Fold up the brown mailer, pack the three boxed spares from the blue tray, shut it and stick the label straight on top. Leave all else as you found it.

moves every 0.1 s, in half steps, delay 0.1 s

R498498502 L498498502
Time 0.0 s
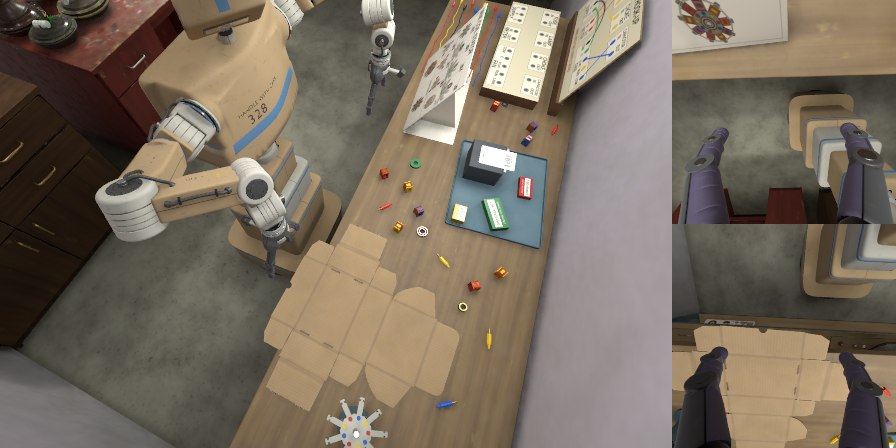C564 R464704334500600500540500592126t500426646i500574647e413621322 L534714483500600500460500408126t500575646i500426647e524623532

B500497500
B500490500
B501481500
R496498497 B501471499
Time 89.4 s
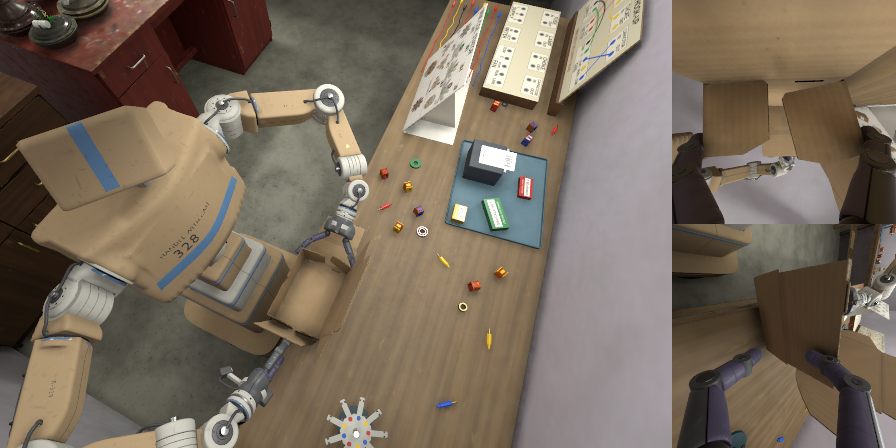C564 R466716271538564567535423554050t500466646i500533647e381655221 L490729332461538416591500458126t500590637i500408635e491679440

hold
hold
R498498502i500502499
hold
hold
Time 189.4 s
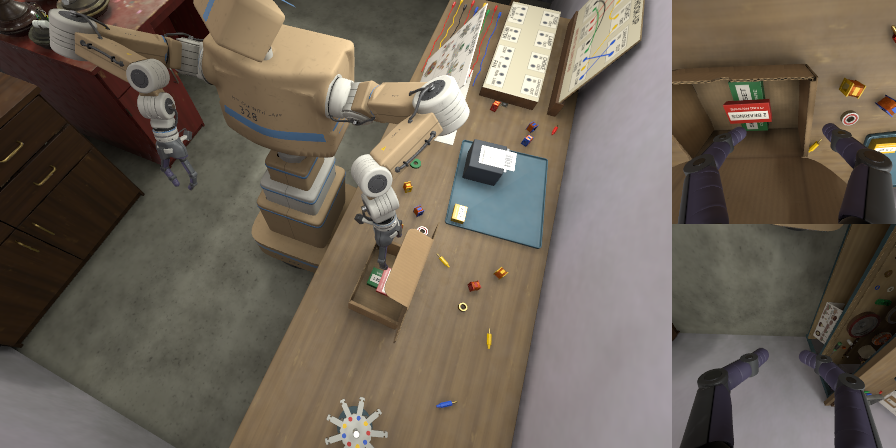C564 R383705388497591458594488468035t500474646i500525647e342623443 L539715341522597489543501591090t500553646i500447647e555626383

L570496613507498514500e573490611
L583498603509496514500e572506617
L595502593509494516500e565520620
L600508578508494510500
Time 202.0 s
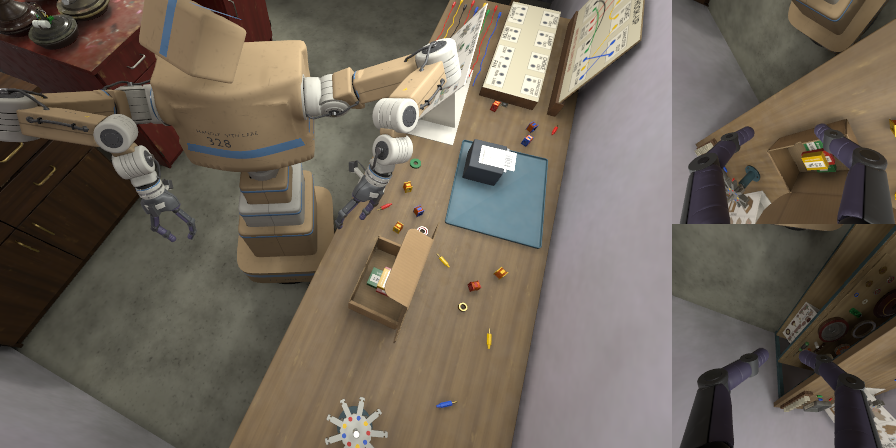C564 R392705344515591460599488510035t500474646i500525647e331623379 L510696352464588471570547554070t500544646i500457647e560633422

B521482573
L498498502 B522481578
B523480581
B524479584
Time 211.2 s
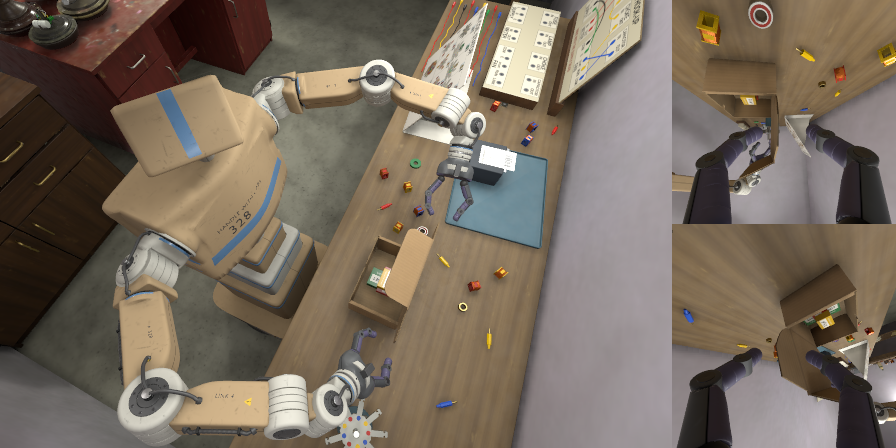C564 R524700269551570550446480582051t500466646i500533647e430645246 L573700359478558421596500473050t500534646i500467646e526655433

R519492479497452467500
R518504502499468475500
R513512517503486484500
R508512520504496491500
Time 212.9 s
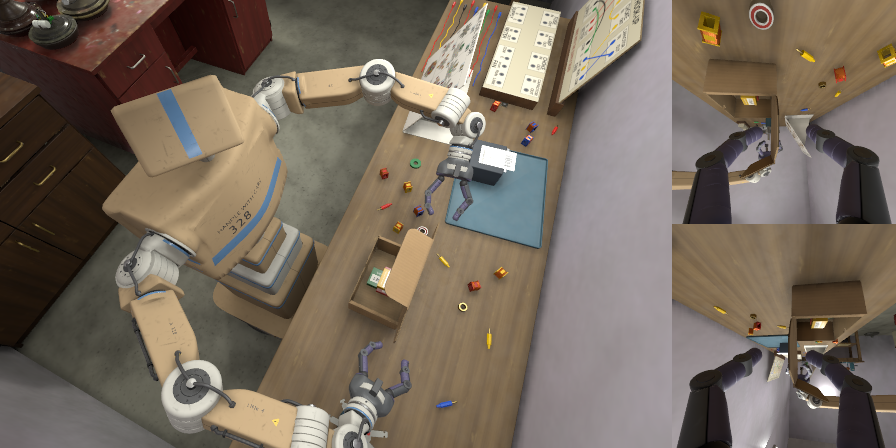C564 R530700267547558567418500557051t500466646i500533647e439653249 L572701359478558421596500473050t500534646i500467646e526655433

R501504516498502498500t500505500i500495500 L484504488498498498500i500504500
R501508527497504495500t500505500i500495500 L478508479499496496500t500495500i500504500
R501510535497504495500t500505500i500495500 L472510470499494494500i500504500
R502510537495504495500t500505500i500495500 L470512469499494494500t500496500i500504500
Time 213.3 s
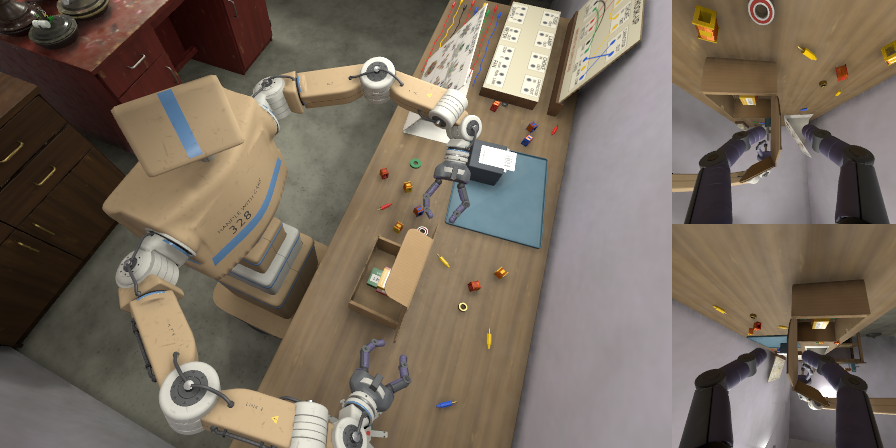C564 R530702270549558566419502558039t500472646i500528647e437653248 L570702356480558421597498475041t500529646i500471646e526655436

R503510535495504495500t500505500i500495500 L471510472497494493500t500496500i500504500
R503506527t500505500i500495500 L480506479t500496500i500504500
R499504516498502498500t500505500i500495500 L486502489498498498500t500496500i500504500
R498500508t500505500i500495500 L493500494t500496500i500504500
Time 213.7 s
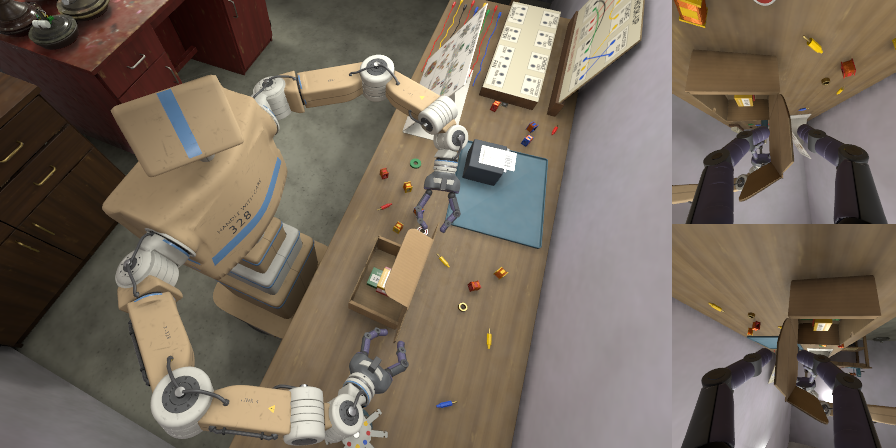C564 R531704276552558563420506560027t500479646i500522647e436654246 L566704350486557419598494479031t500523646i500476646e526658441

Rt500505500i500495500 Lt500496500i500504500
Rt500505500i500495500 Lt500496500i500504500
Rt500505500i500495500 Lt500496500i500504500
Rt500505500i500495500 Lt500496500i500504500
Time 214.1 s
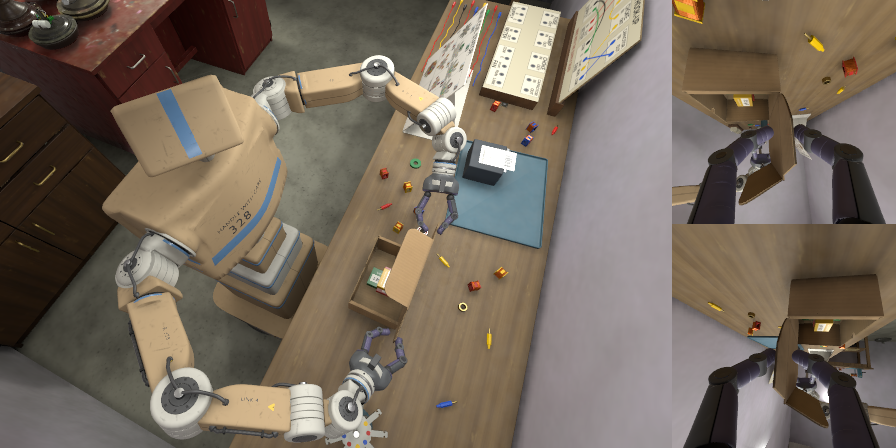C564 R532705277553558562421507561015t500485646i500516647e435654246 L565705349486557419598494479021t500518646i500481646e526659442

Rt500503500i500495500 Lt500496500i500504500
Rt500499500i500495500 Lt500496500i500504500
Ri500495500 Lt500496500i500504500
R495496503500504500500i500494500 L495498503500496500500t500498500i500504500
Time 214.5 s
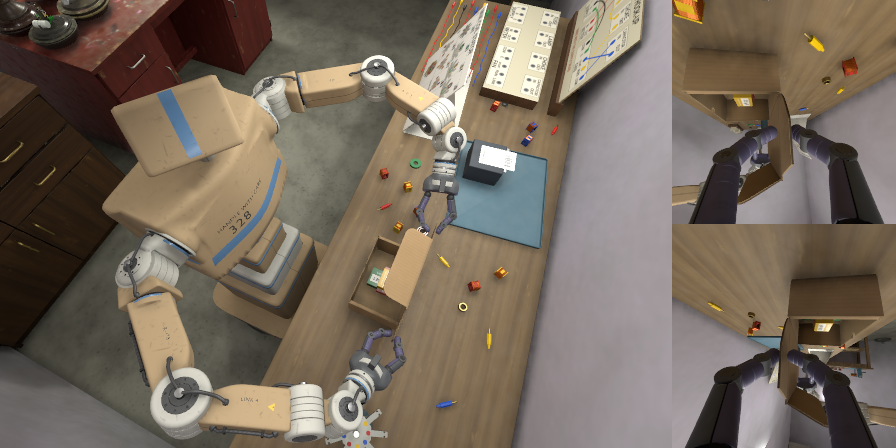C564 R532705277553558562421507561006t500488646i500511647e435654246 L565705349486557419598494479012t500514646i500485646e527659442

R493496505502510500500t500502499i500499499 L491498502502492500500t500501500i500504500
R488496510503522505500t500506498i500495497e480494490 L485498503503478505500i500504500
R485498513505534507500t500510497i500490495e465490482 L479496502504466509500i500504500
R481498521504546509500t500512495i500485493 L473496503504456509500i500504500
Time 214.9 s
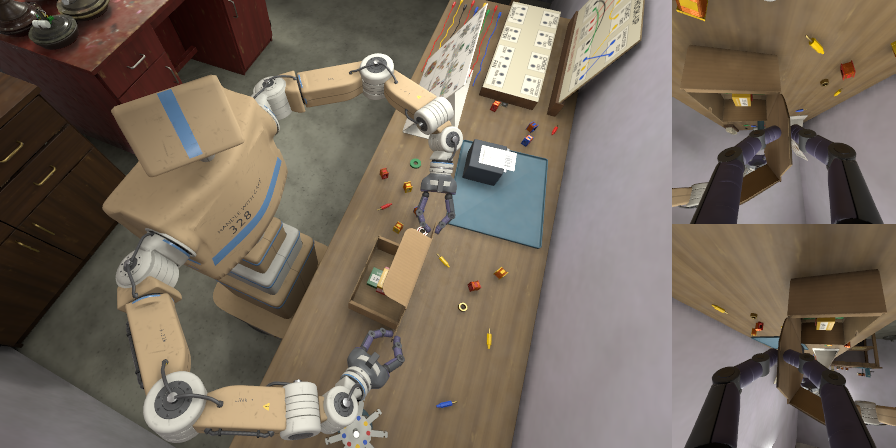C564 R531705278557558559426505567002t500488646i500506646e432653244 L564705349491558419599495486007t500514646i500490646e526660446

R478496526502552509500 L467496501505448507500i500504500
R477496530500554508500 L462496498505446503500i500501500
R481496533499554506500i500487494e496494499 L462496494506446501500t500495498i500504498e498488502
R484496536497556505500e523470519 L463498490506446501500t500491496i500509495
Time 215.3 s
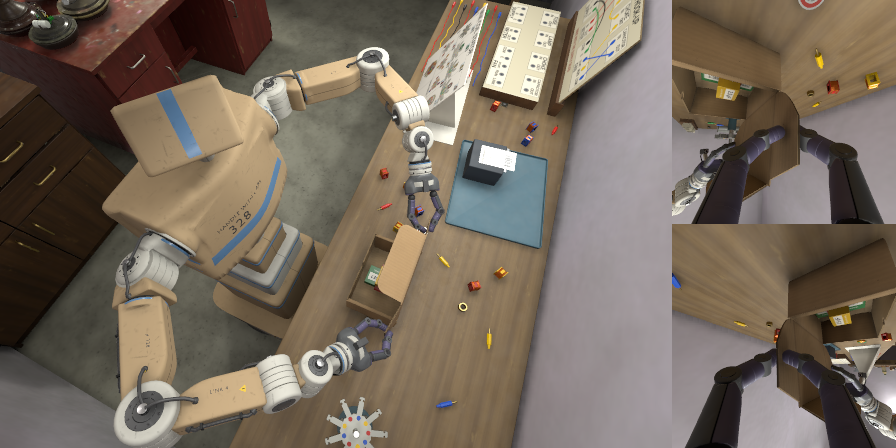C564 R527705282570561538453499588000t500489646i500505645e424651241 L559705349517561423598500521005t500515646i500494646e524662455

R488496536497558505500e549454539 L462498486505444503500t500488495i500513493
R492498539498556508500e569442559 L463498482505446505500
R495498542501556506500 L464498476503446505500i500509496
R499500545505556507500 L463500472501446506500
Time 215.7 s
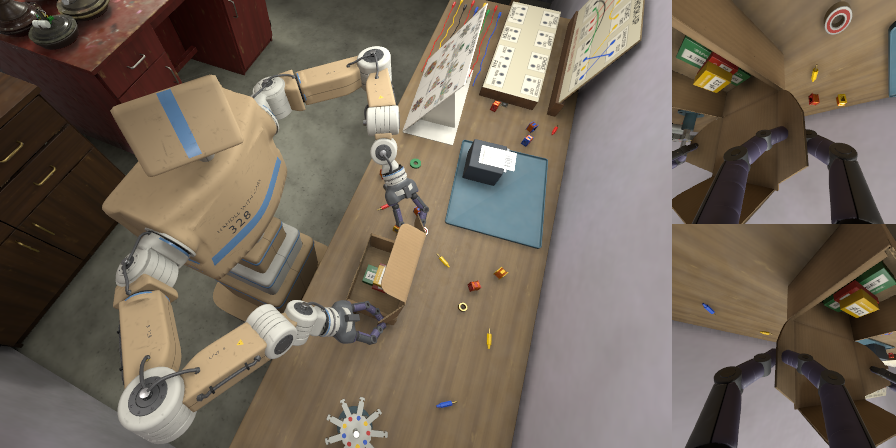C564 R525705288576564508490499600000t500489646i500504645e431643247 L553705348543565437583501556000t500513646i500498644e525656447

R501504543507552504500 L463502470498450508500t500489496i500507497e485450374
R497512542513544497500 L463510474490458508500e480458398
R490520539514532491500 L464520484483470505500e483476433
R484532529515514485500 L466532495477490501500e500510482
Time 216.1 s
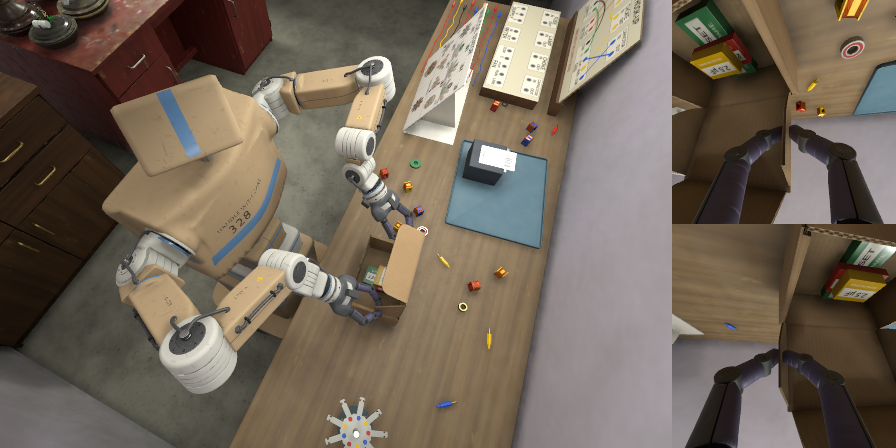C564 R524705296574565485525493597000t500490645i500504645e447635266 L546705343559565452559506581000t500512645i500497644e524647424

R479538522514498481500 L469540504476504499500i500510495
R479542514511488478500 L474548509478514497500
R481540510508484479500 L480548508483516494500t500493497i500512494
R484532507505486485500 L486542509489512496500
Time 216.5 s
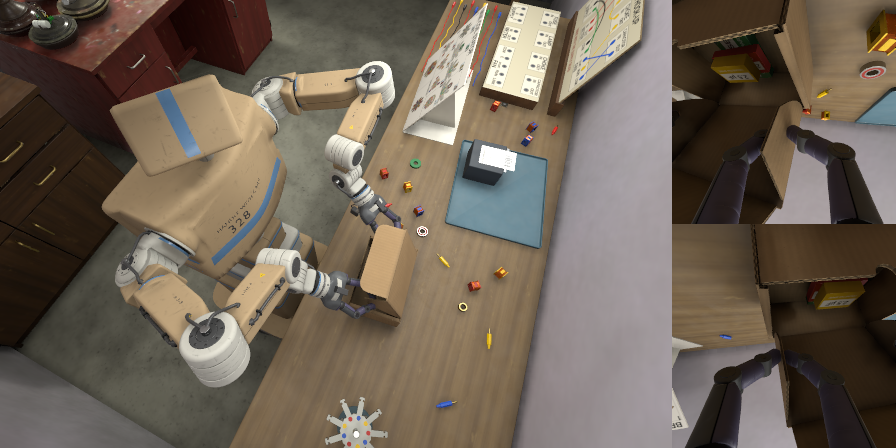C564 R521713301582556489526481595000t500490645i500505645e451642265 L540712343560556442558520579000t500510644i500495645e525652426

R487520503502492490500 L491530506493508496500t500495498i500514493
R491508502501496494500
hold
L498506500500502500500
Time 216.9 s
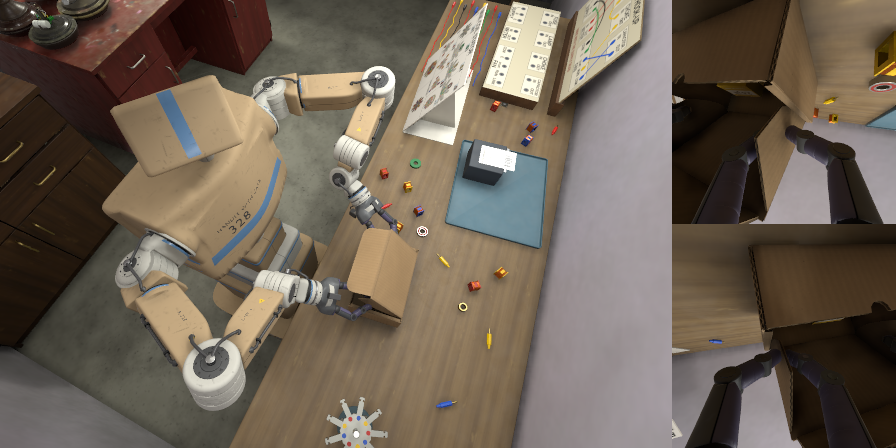C564 R519718301587550496518477596000t500490645i500505646e447652257 L538717344558549435563523574000t500509644i500494645e527662435

hold
hold
hold
hold
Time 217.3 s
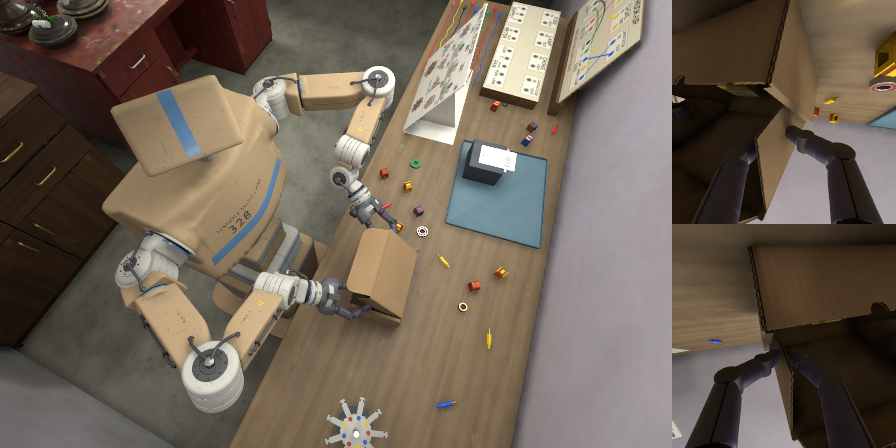C564 R519718301587550496518477596000t500490645i500505646e447652256 L538717344558549434564523573000t500509644i500494645e527663436

R495494503t500505498i500493497 Lt500495499i500515492
R493494503500498502500t500499500i500499500
R487494503501496504500t500498500i500502500
R481492502503492507500t500496500i500504500
R472490498502488511500t500491500i500514500
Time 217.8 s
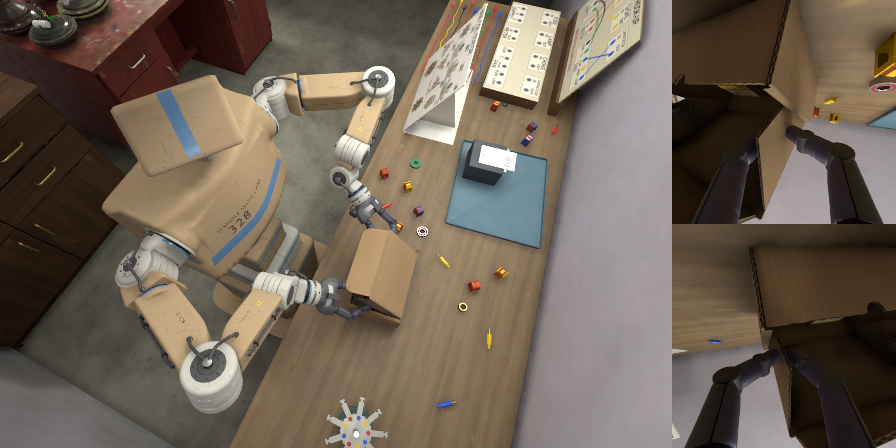C564 R518718302586551497517477596002t500487646i500505646e446651256 L538717344558549434564523573000t500509644i500494645e527663436

R463486492503486515500t500477499i500525500e447484462
R459480473505482517500t500474498i500523500e421482449
R460476455504480519500t500488499i500516500e398492440
R466472440500474518500t500499500i500508500e391502445
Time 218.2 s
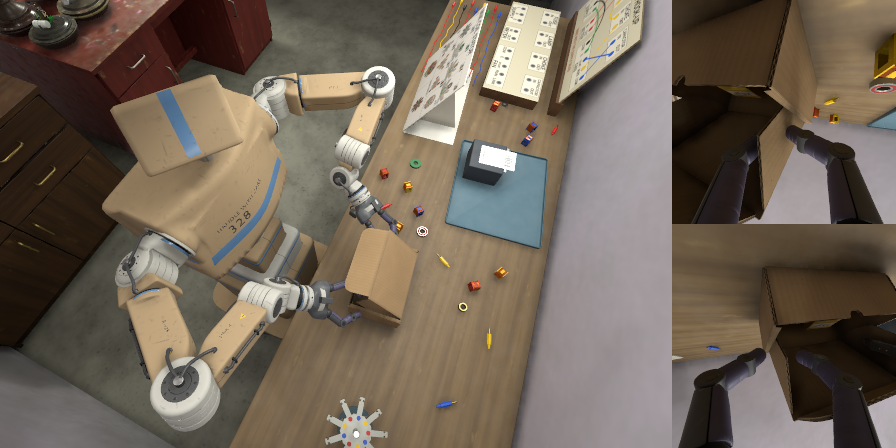C564 R511716299581559506510476597043t500466646i500526646e435648248 L538717344558549434564524573000t500510644i500494645e527663436

R474468439495468515500t500505501e399504456
R483462454487456505500e420506471
R493460476480444498500e448506483
R500460490475436491500e473498494
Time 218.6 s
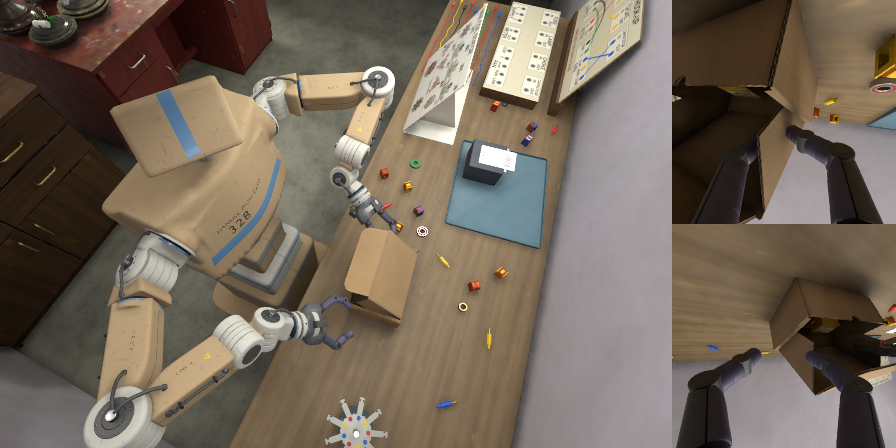C564 R506710288571567521490480597051t500466646i500533646e415648239 L538717344558549435564523573000t500510644i500494645e527663437

R503462496472432488500
R502460500470432486500
R502458500470432486500
R504458501470432486500
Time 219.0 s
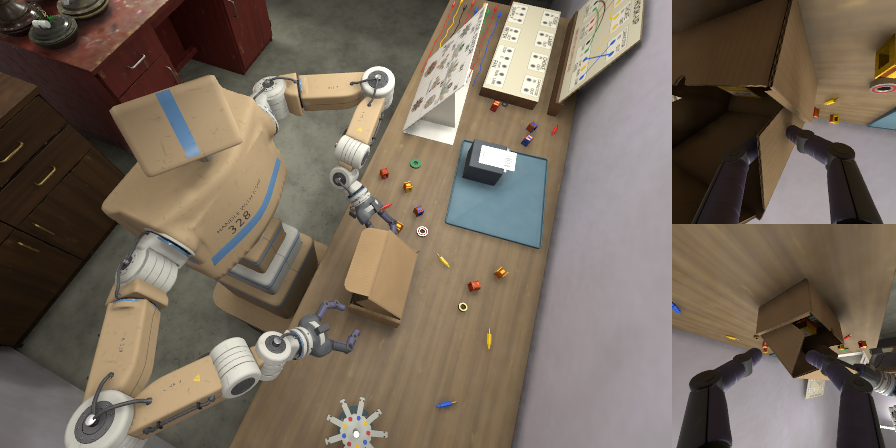C564 R506702287562567540446500584051t500466646i500533646e411647238 L538717344558549435564523574000t500510644i500494645e527663437

R505458503470432486500
R506464511472438488500
R509470524473448490500e548452536 Lt500496499i500516492
R518480549475466495500
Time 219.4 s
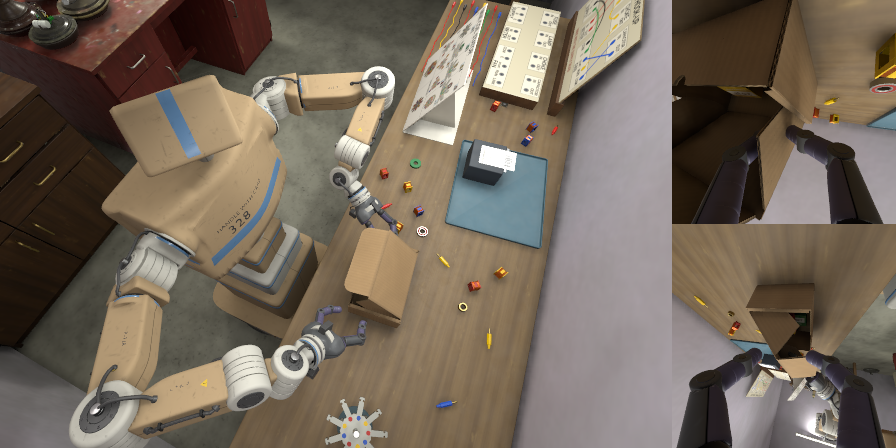C564 R507694288547572552415521549051t500466646i500533646e417641242 L538717344558549435564523574000t500510644i500494645e527663436

R526492571477484501500
R529502586481498504500
R529508588485504505500
R526512581489504504500
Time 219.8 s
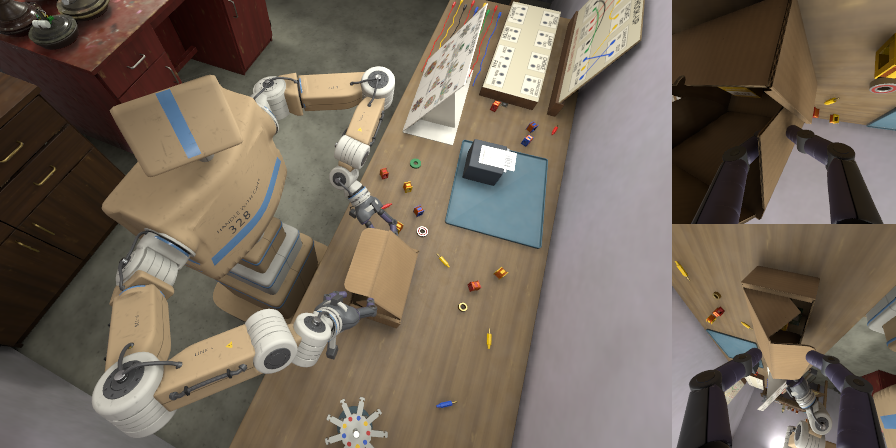C564 R512693300539579546409527530051t500466646i500533646e429632251 L538717344558549435564523574000t500510645i500495645e527663436

R525514568491502502500
R520512551
R513508535498502500500
R504504519
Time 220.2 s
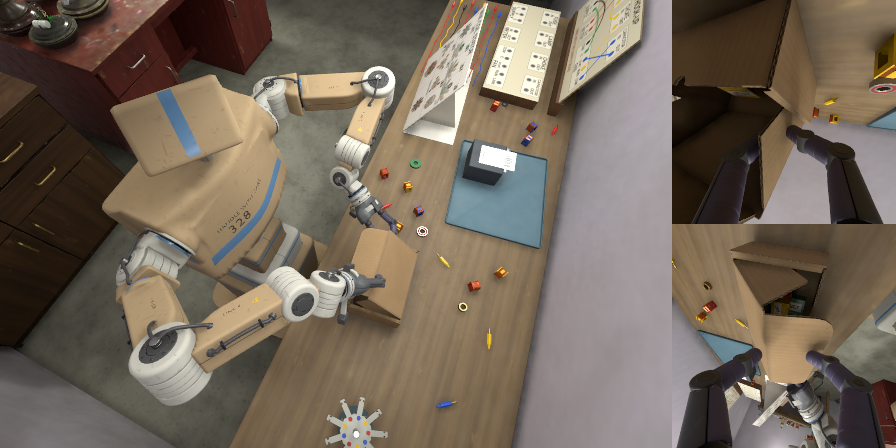C564 R517696314538583540408527530051t500466646i500533646e439630261 L538717344558549435564523573000t500510645i500495645e527663436

hold
Ri500500501
hold
hold
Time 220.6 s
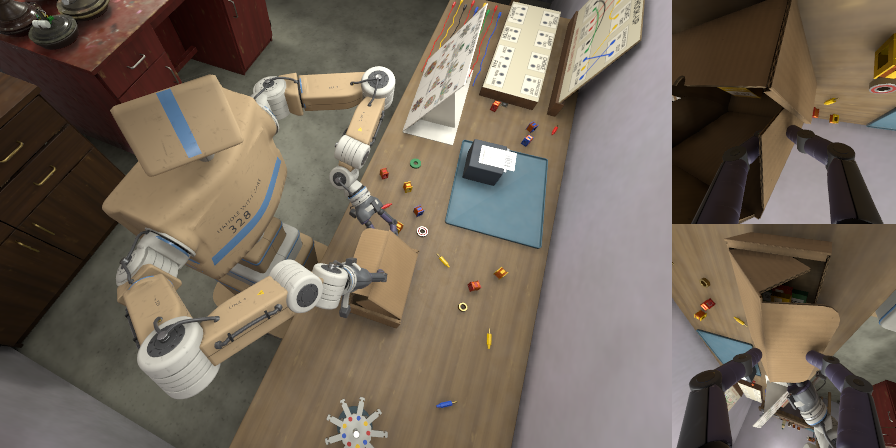C564 R518697317538583540409527531051t500466646i500534646e441630262 L538717344558549435564523573000t500510645i500495645e527663436

hold
R498496500
R500496498
Li500516491
hold
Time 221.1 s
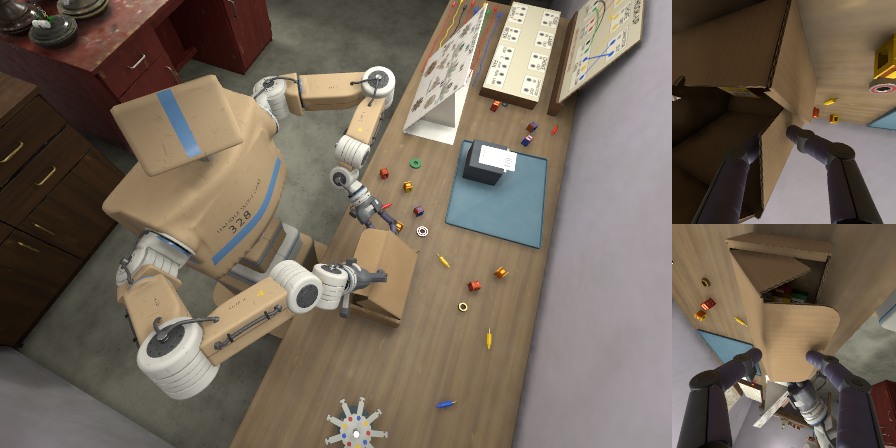C564 R518696317538583540409527531051t500466646i500534647e441630262 L538717344558549435564523573000t500510645i500495645e527663436

hold
L498500500t500498499i500508496
L494500501504502503500t500499500i500501500
L489498504503504505500t500502500i500498500
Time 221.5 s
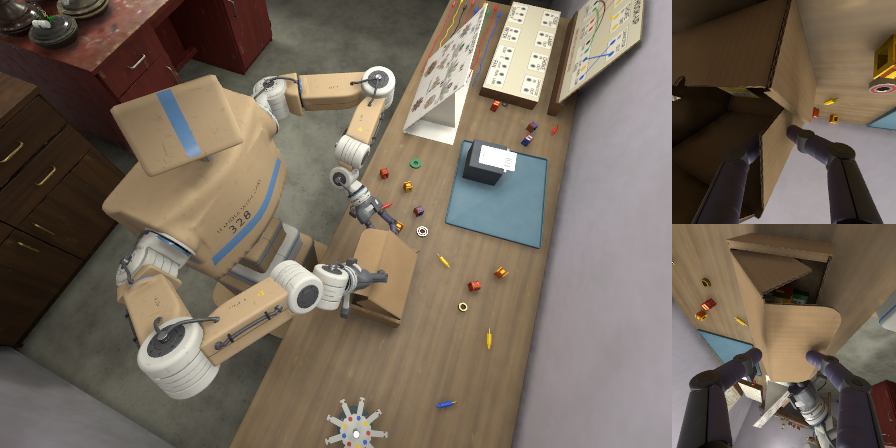C564 R518696316538583540409527531051t500466646i500534647e441630262 L538717344557549435564523573000t500511645i500495646e527663436

L482496508503506507500t500504500i500496500
L472494515505508507500t500511500i500487500
R496498501i500500499 L463490521504510509500t500513501i500482500
L462488527506512509500t500507501i500486500
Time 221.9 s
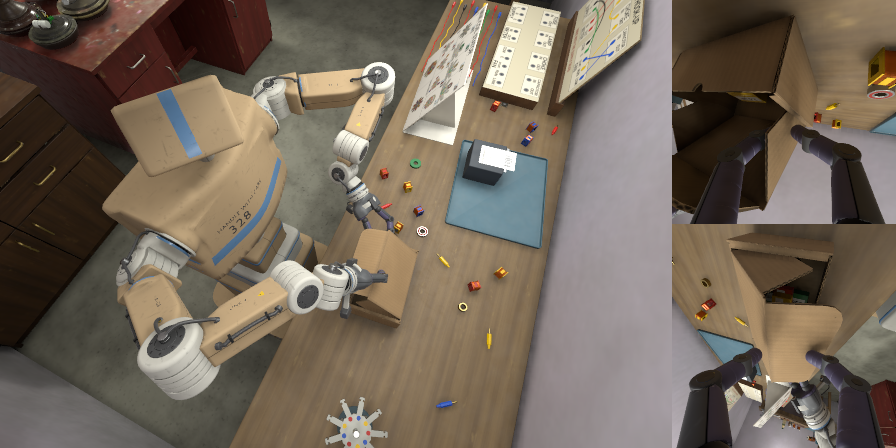C564 R518696316538583540409527531051t500466646i500533647e441630262 L534717346552553433566525571016t500519645i500487646e527661438

R498500502 L468484536506514511500i500493501
R500504500 L485480554509518516500i500499500
R502510500 L504474570510518520500
R502518500 L523466576509512524500t500501500i500501500e462484615
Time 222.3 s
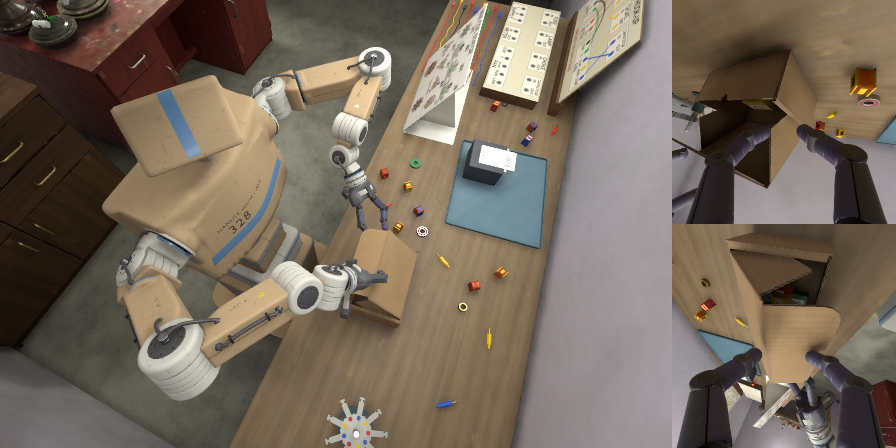C564 R518697316538583540409527531050t500466646i500533646e441630262 L529714355539561431571528565030t500523646i500476646e525658449

R504522499499500496500 L535460569506502530500e461480588
R507524495498500491500i500501501 L544454554506490538500e471474553
R509526494495500487500 L544454542506480540500
R509524494494500480500i500501501e500512492 L534462525504480531500
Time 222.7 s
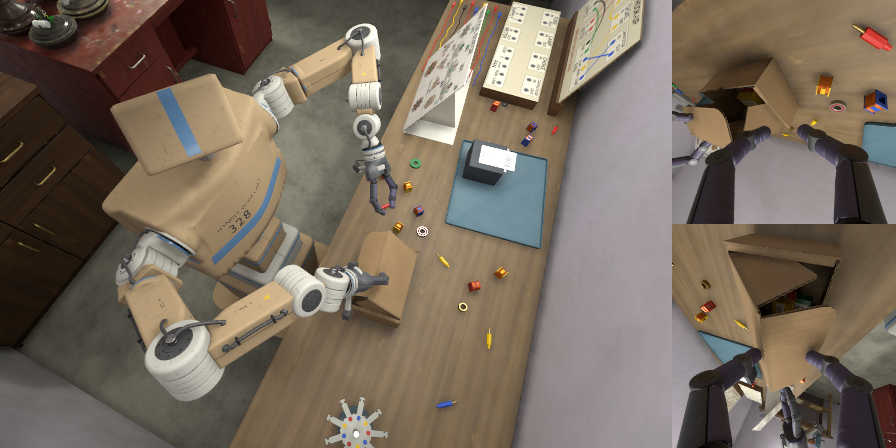C564 R520702316541582539410531530051t500466646i500534646e442633261 L536707369525571434562541567030t500524646i500477646e518654468

R507524495491500474500 L521474515502486519500
R498526498492500472500 L509488506502494509500
R491528502491500474500
R487526501494502480500i500499500 L496498499
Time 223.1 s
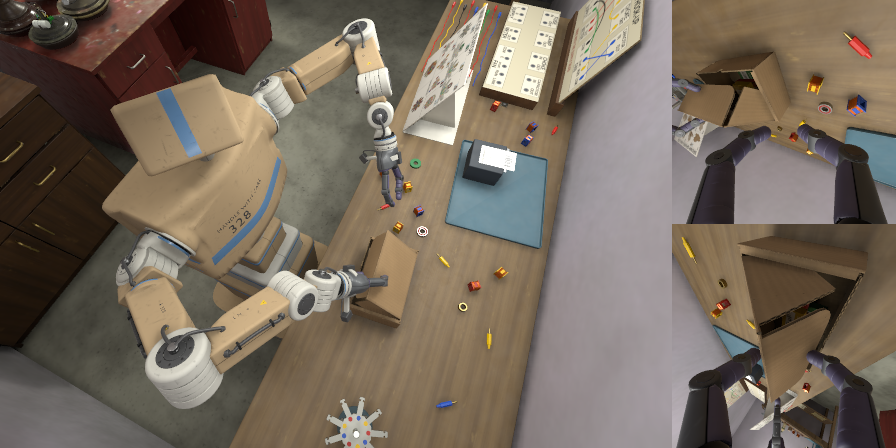C564 R521707315555576535416548528053t500465646i500535647e441635259 L541703372521575437551546573030t500524646i500477646e517651469

R489518502496502489500
R492508500499500496500
R496502501i500498500
Rt500505499i500492498
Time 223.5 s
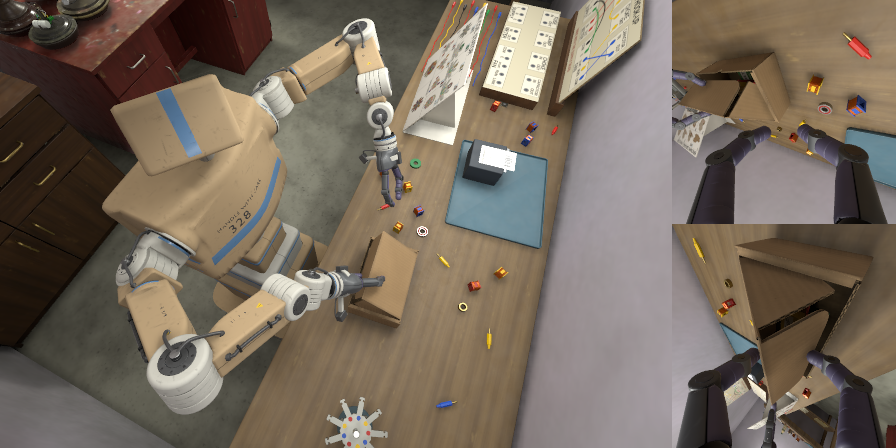C564 R520710316561573532420554527054t500464646i500535647e441638257 L540703372521575438551546573030t500524646i500477646e517651469

Rt500510498i500486497
Rt500512498i500483496
Rt500509498i500489498
Rt500508499i500495500 L498496498
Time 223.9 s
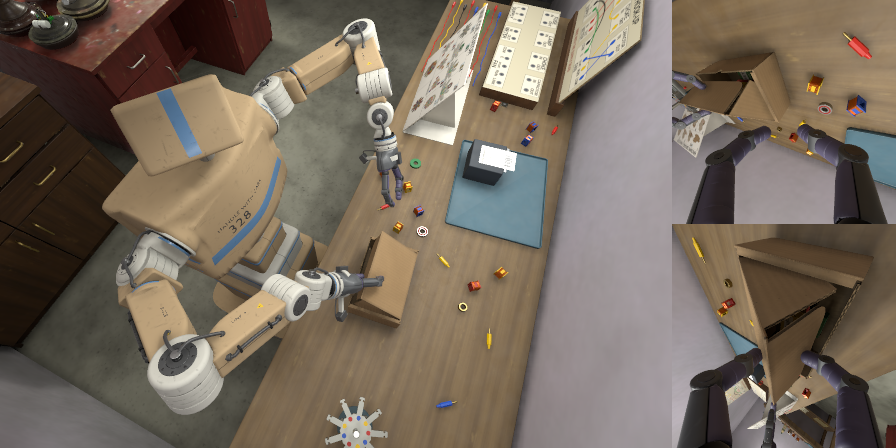C564 R520710316560573532420554527041t500468646i500526645e441638257 L541703372521575438551546573030t500524646i500477646e517651469

Rt500505500i500499501
Rt500504500i500501501
Rt500502500i500501501 L498498500
Ri500502500
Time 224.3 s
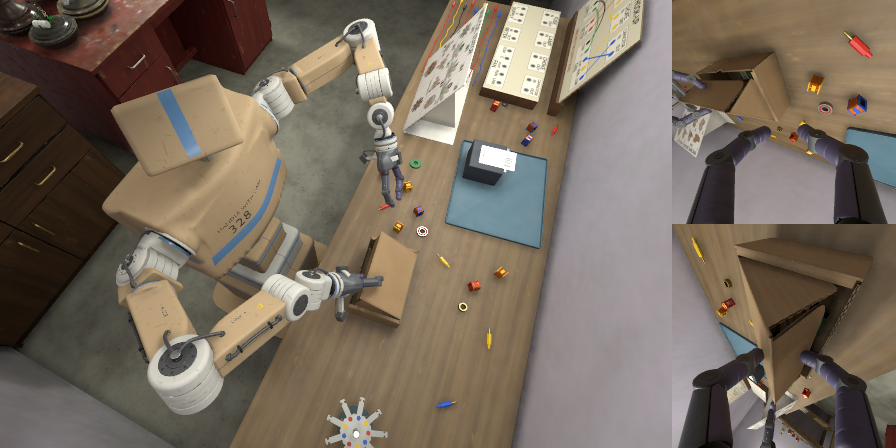C564 R520710316560573532420554527041t500469646i500527646e441638257 L541703371521575438551546573030t500524646i500477646e517651469

hold
Rt500501499i500501500
Ri500501500
Rt500501500
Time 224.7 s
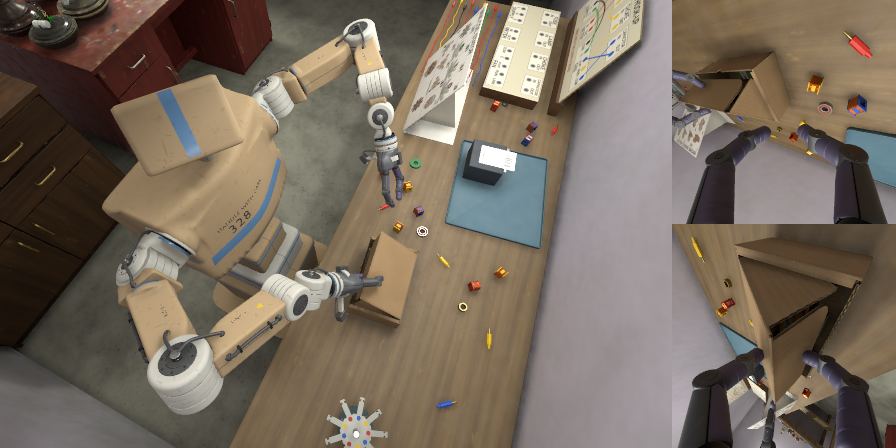C564 R520710316560573533420554527044t500469646i500529646e441638257 L541703372521575438551546573030t500524646i500477646e517651469

R498502500
R496510499
R494518501500500502500t500501500
R489526502501500506500
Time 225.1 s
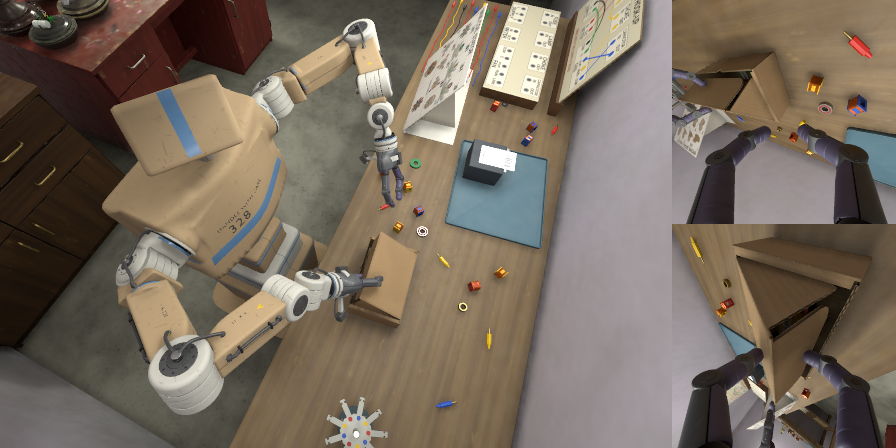C564 R520712316560573533420554527046t500468646i500530646e441639257 L541703372521575438551546573030t500524646i500477646e517651469

R487526503505500517500
R485520503512500531500
R487514503515502544500
R487512503518500553500t500498500i500503500
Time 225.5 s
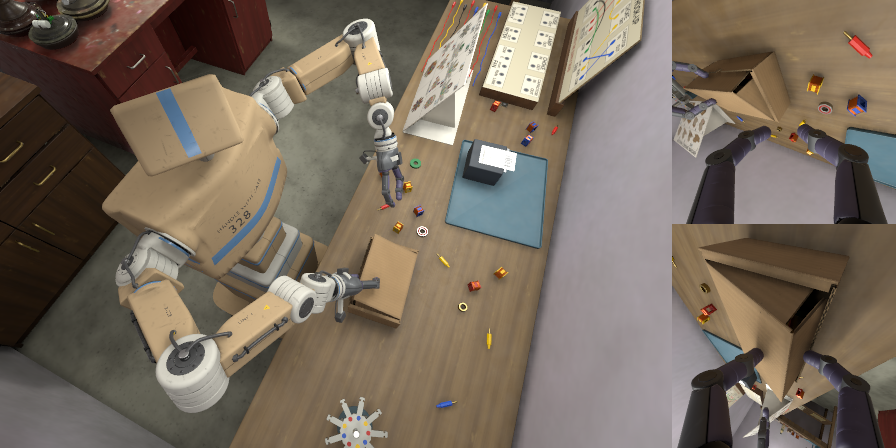C564 R517716317549579537413540529046t500468646i500530646e443640257 L541703372521575438551546573030t500524646i500477646e517651469

R489514504518500553500
R489514502516500550500t500498500
R492514500514500542500
R494512501508500528500
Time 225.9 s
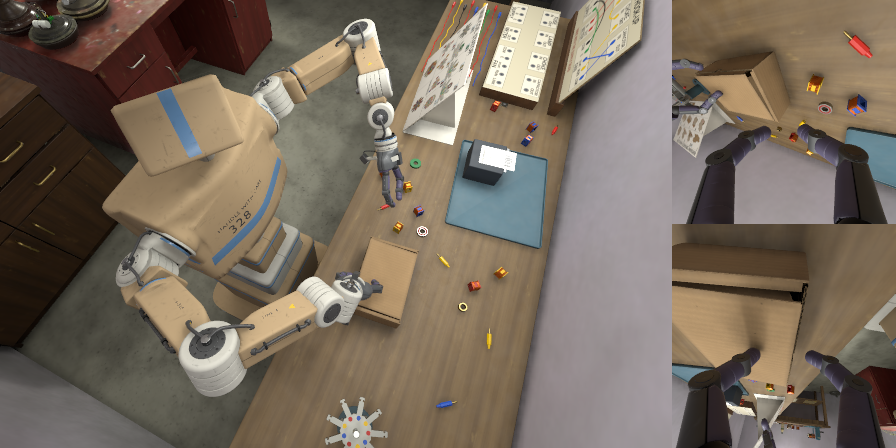C564 R515719318519587546405503532053t500464646i500533646e449642263 L541703371521575438551546573030t500524646i500477646e517651469

R496504501505500515500t500502500
R494492501
R495478497502502502500t500503500
R498458491501508496500
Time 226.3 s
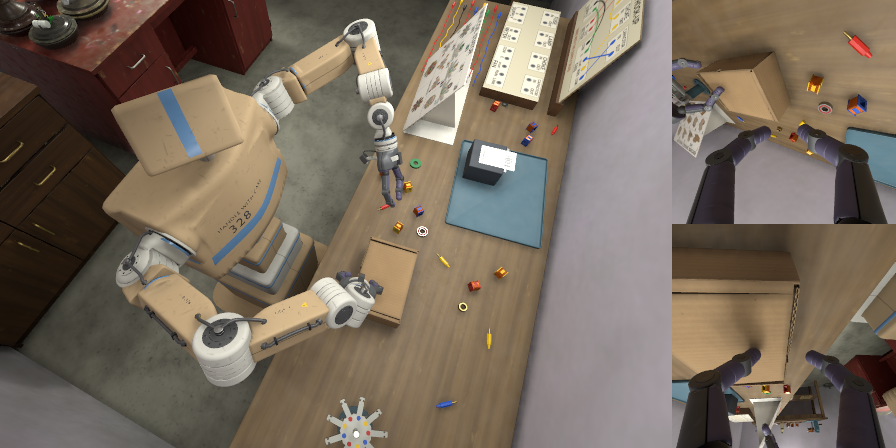C564 R514720318510586549406493532051t500465646i500533646e453644266 L541703372521575438551546573030t500524646i500477646e517651469

R500446480504522493500e468476475
R500442461508540489500
R501442445511554486500
R503440437512564482500
